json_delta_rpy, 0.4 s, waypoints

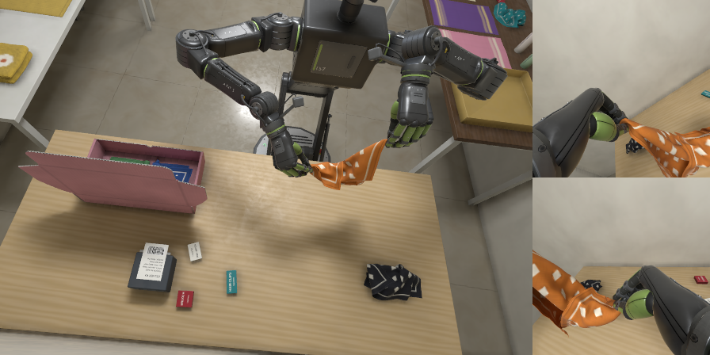R 531 -93 330, 7 75 -66, 100 -6 4, 0, tips 15 39 124, 22 50 126, 4 48 126, -13 47 121, -27 49 109. L 525 72 506, 34 1 -94, -94 1 -34, 0, tips 13 -38 125, 20 -51 126, 4 -47 126, -13 -47 122, -28 -49 109. Base. Camera 932 -258 1082, -43 6 -90, -8 99 10

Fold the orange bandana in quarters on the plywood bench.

{"right": {"position": {"x": 0.4, "y": -0.5, "z": 0.2}, "rotation": {"roll": -0.2, "pitch": 0.0, "yaw": 0.0}, "thumb": {"thumb_x": 1.6, "thumb_y": 14.2, "thumb_z": -5.3}, "index": {"index_x": -1.3, "index_y": -8.0, "index_z": -3.2}, "middle": {"middle_x": 0.3, "middle_y": -3.5, "middle_z": -2.6}, "ring": {"ring_x": 0.0, "ring_y": 2.0, "ring_z": 0.5}, "little": {"little_x": -0.5, "little_y": 2.0, "little_z": 0.0}}, "left": {"position": {"x": -0.1, "y": -0.1, "z": 0.1}, "thumb": {"thumb_x": 3.1, "thumb_y": -20.0, "thumb_z": -7.5}, "index": {"index_x": -0.1, "index_y": 11.6, "index_z": -4.7}, "middle": {"middle_x": 0.3, "middle_y": 4.3, "middle_z": -2.0}, "ring": {"ring_x": 0.0, "ring_y": 0.1, "ring_z": 0.0}, "little": {"little_x": 0.1, "little_y": -0.6, "little_z": 0.0}}, "base": {"forward": -0.1, "left": 0.0, "turn_left": 0.0}}
